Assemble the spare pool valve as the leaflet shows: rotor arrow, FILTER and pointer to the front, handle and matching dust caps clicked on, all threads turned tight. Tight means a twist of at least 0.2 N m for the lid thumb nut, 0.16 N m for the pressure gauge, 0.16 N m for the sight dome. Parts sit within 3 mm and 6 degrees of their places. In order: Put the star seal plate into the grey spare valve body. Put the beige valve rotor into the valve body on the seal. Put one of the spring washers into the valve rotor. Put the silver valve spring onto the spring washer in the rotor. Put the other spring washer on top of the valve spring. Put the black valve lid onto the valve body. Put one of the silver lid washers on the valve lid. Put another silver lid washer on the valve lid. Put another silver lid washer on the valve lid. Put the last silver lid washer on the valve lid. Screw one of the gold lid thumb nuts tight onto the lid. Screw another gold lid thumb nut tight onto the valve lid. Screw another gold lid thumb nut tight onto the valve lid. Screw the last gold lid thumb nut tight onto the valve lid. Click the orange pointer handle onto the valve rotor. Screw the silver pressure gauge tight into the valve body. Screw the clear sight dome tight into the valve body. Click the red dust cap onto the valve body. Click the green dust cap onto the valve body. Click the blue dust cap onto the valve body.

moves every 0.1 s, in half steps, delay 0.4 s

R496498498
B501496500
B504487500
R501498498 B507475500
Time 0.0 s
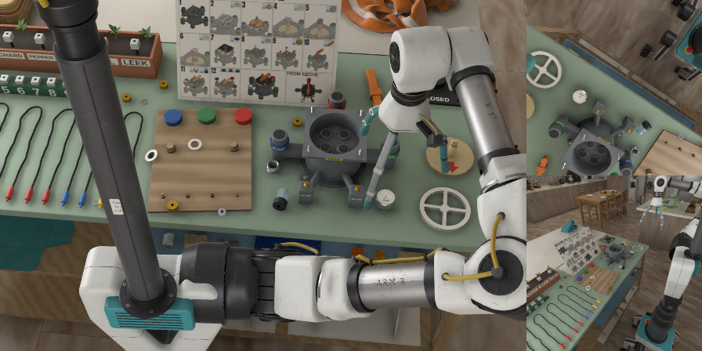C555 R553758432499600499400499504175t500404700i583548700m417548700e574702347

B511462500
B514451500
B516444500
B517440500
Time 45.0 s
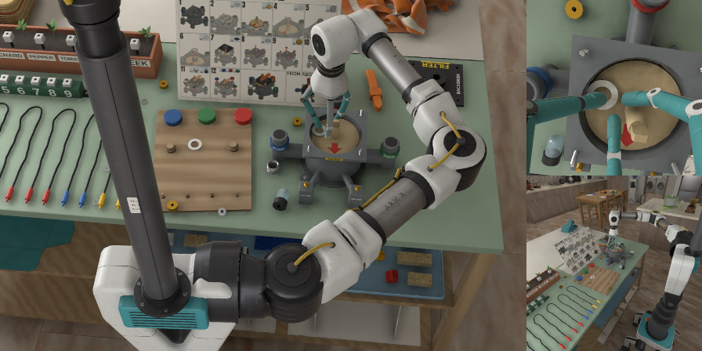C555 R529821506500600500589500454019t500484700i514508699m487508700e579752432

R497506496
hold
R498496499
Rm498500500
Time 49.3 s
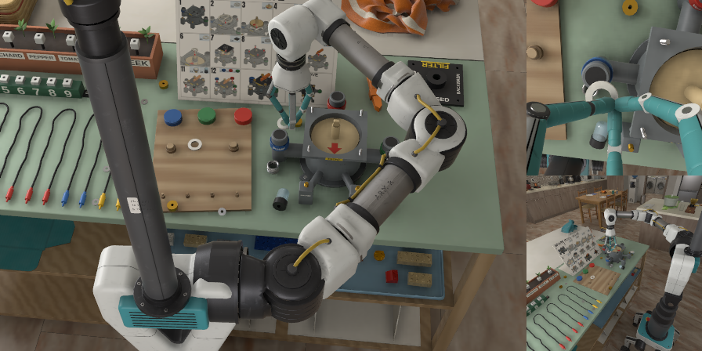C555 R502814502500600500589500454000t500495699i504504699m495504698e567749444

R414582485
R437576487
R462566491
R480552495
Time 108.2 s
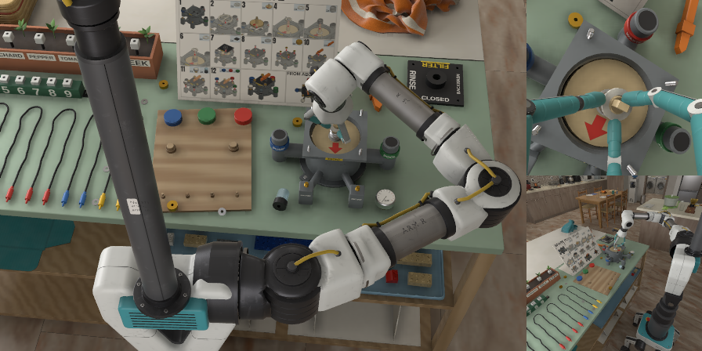C555 R534815503511593536599493489022t500483699i514507698m483510699e589753416

R501500507466500510500t500511497i492496498m511493497
R500502504477500507500
hold
hold
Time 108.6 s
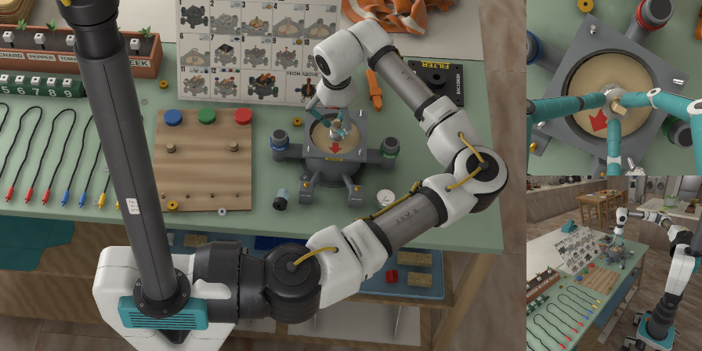C555 R534814503503599510599498490020t500484698i512507697m484510698e584753425

hold
R499498497500500500500
hold
hold
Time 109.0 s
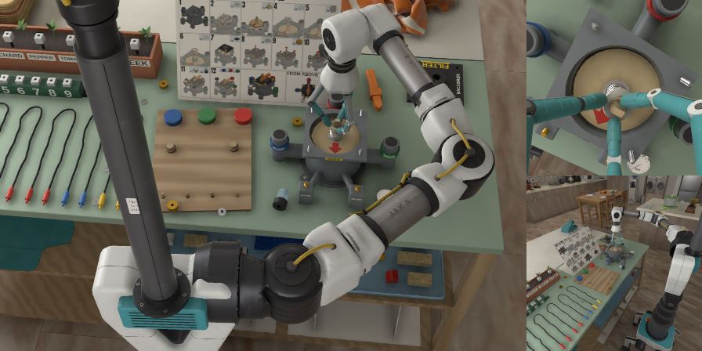C555 R534814504500600500600500490019t500485698i512508697m483510699e581753429

Rt500508498i492495497m512492496
Rt500504499i498498499m506495498
R498498499
hold
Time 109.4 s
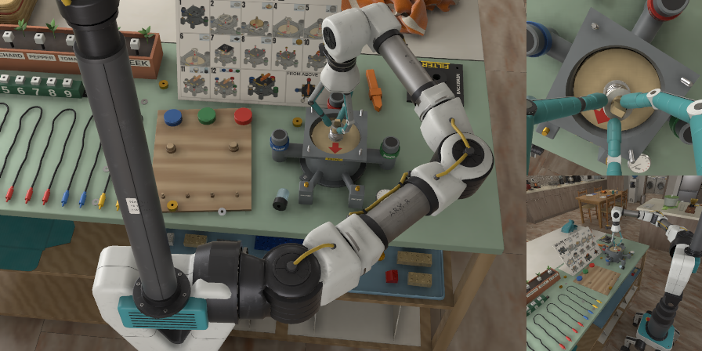C555 R534813504500600500600500490018t500486698i511507697m484510699e581753429

hold
hold
Rt500506498i496498499m507494497
Rt500503500i498499500m504497499
Rt500499500i501500500m500501500
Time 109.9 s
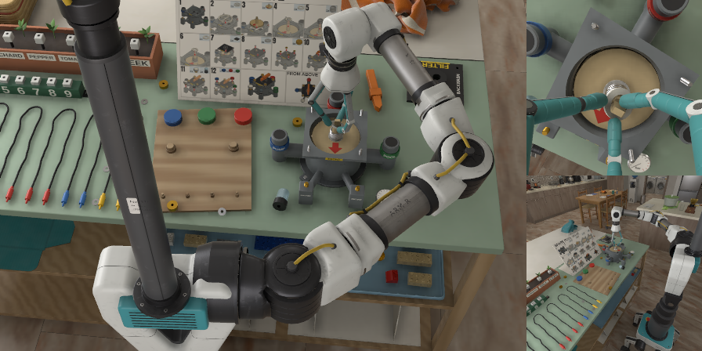C555 R534813504500600500600500490018t500485699i511506697m484510699e581753429

Ri501501500m499501500
R497498496t500498500i502501500m499501500
Rt500498500i503502500m498500500
Rt500497500i503502500m497501500
Rt500490500i510505501m492504500
Rt500490500i510506501
Rt500492500i509505501m496502500
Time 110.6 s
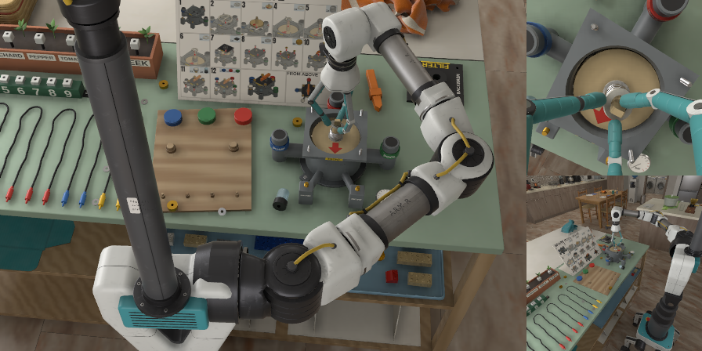C555 R534813504500600500600500490022t500483699i512507697m482511699e581753429

Ri504503501
Ri502501501
Rt500499501
hold
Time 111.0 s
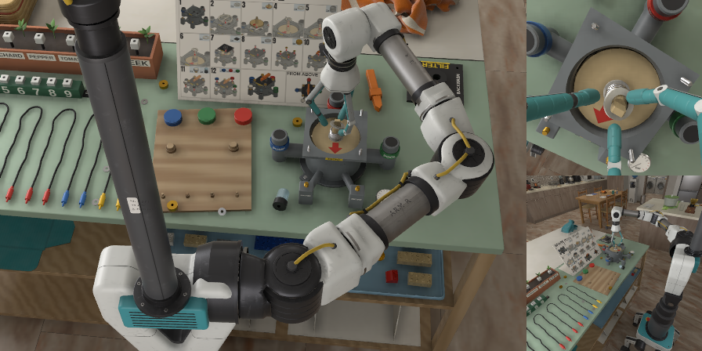C555 R534813504500600500600500490042t500473699i522513698m475515699e581753429

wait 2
R502504501493490505500
R505510503486480511500
R507512503481472517500
R506508505481470520500
R505504504482468523500
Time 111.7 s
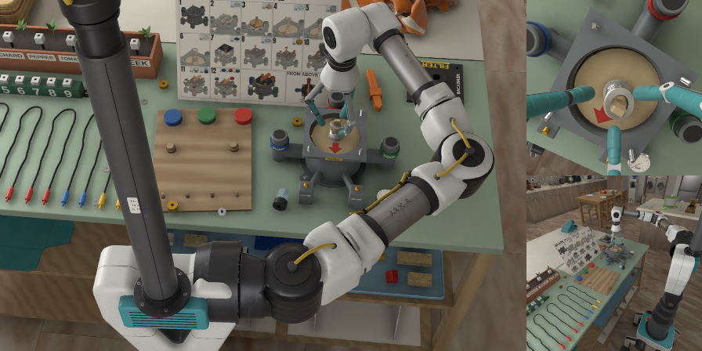C555 R534813504499600499600501491046t500470700i525515699m475515699e581753429

R505504503482468523500
R505504504482468523500
R506504505484470523500
R505502504485470526500
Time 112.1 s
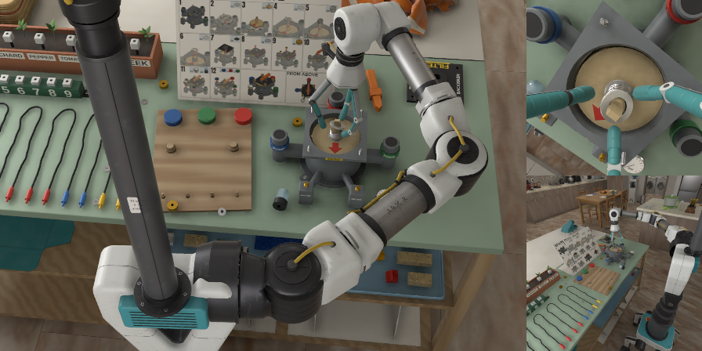C555 R535815504490599488599511507046t500470700i525515699m475515699e579755432

R505504504485470526500
R505504504485470526500
R505504504487472527500
R504502502490480520500
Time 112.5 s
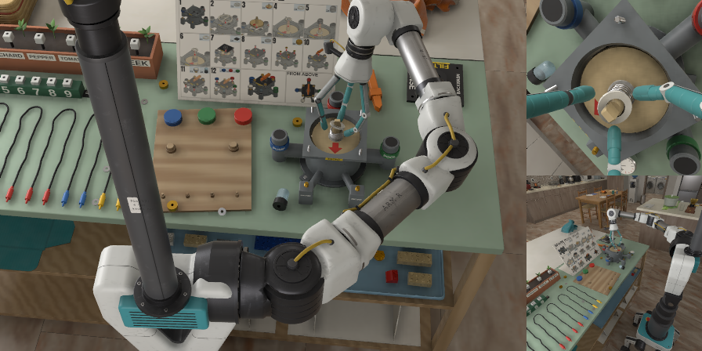C555 R536816504479595476594526522046t500470700i525515699m475515699e575757436

hold
hold
R496498498
hold
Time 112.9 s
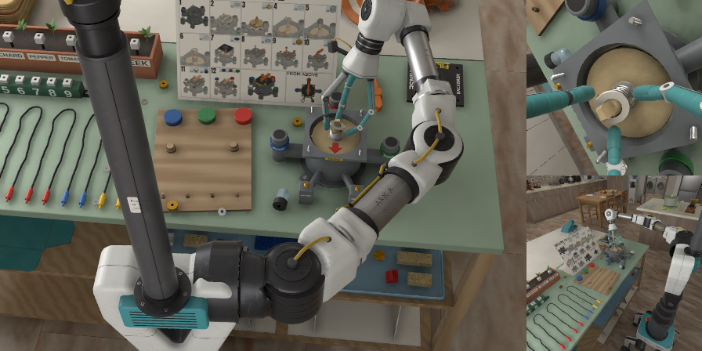C555 R536816505470588464584542534046t500470700i525515699m475515699e570760442

R496498498
hold
R497496496502498501500
R496494498505488504500
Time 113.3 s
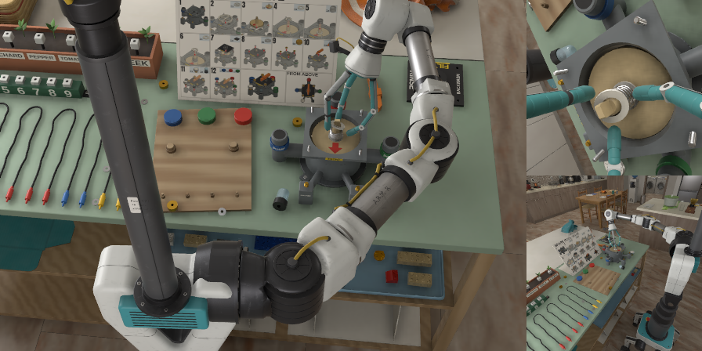C555 R536817505469588463583544535046t500470700i525515699m475515699e569760442

R496492498509474509500e496490503
R496490498512464512500e496484503
R496490498514462513500e497482505
R496492498511474510500e498492504
hold
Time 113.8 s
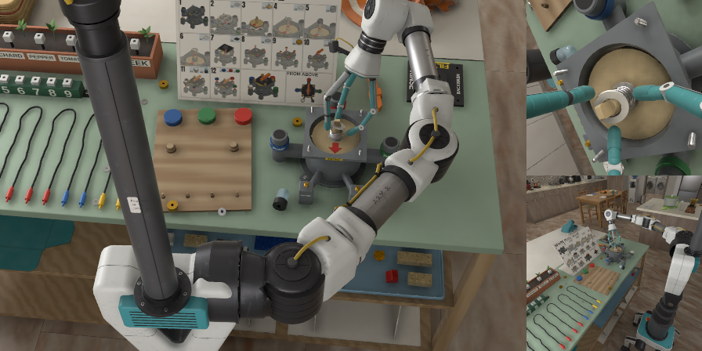C555 R536816505470588463580545540046t500470700i525515699m475515699e569759442

hold
hold
R497496496500500500500
hold
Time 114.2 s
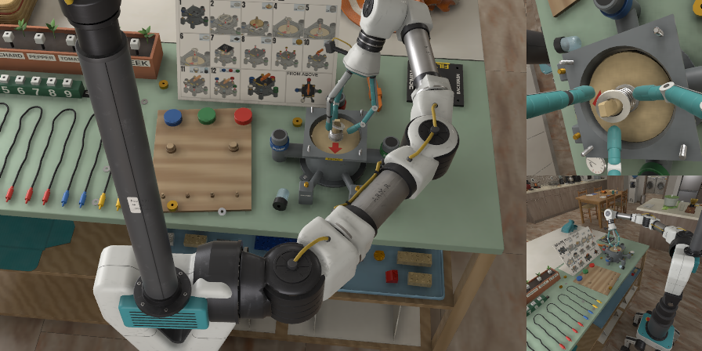C555 R536815505470588464569546556046t500470700i525515699m475515699e569757442

hold
Rt500504499i498499500m502499500
Rt500506499i496498500m504498500
Rt500505500
Rt500504500i496498500m503498500
Rt500499500i500499500m500499500
Rt500504499i494496499m506496499
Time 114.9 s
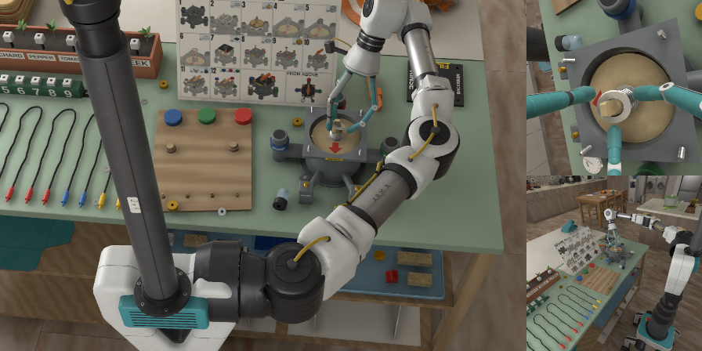C555 R536815505470588464569546556041t500474699i523514699m476514699e569757442

Rt500509498i489494497m511494497
Rt500510498i488494497m512494497
Rt500509498i489494497m511494497
R497494496508500493500
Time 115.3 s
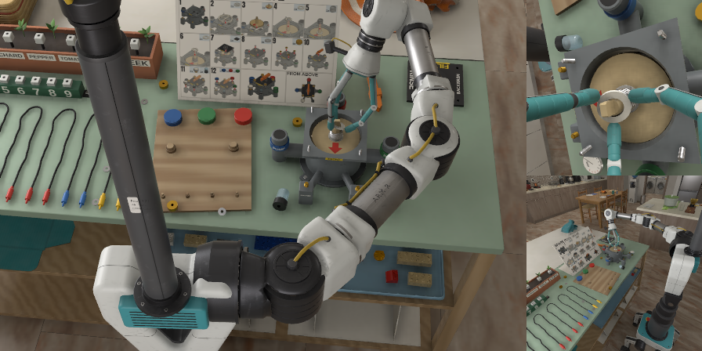C555 R536815505470588464569546556032t500477699i519511699m481511699e569757442

R494492495518500486500
R493488492526500479500m510495497
R490488488532500475500
R490488488533500474500
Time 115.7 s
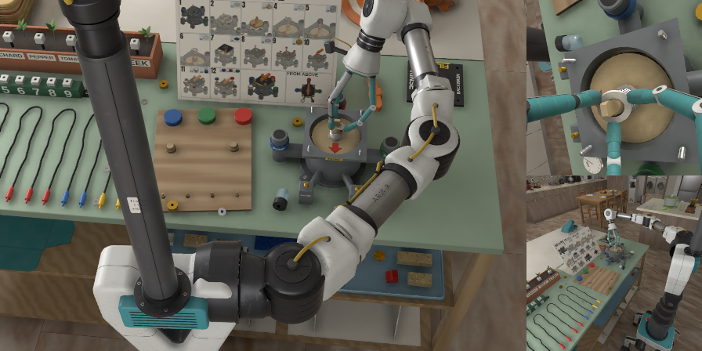C555 R536815505471589464569546556030t500478699i518511699m482510699e570757442

R488488488534500472500
R490488488533500474500
R489490490529500476500
R493492492522500482500
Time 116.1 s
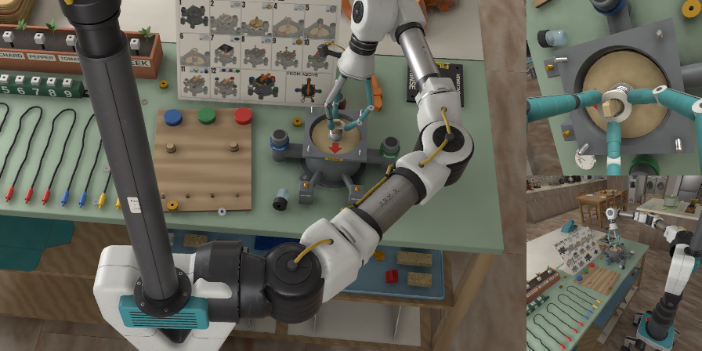C555 R536815505483596479574527562030t500479699i518511699m482510699e576754435

R494492495515500487500t500507498i490493496m510496497
R495496496508500493500
hold
hold
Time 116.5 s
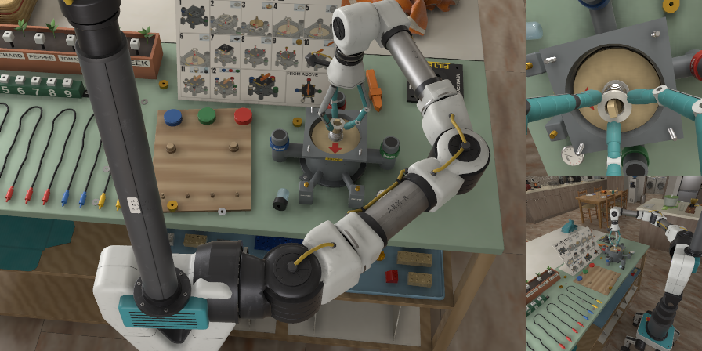C555 R535814504497600496576505565030t500479699i518511699m482510699e580752430

hold
hold
R498496495
hold
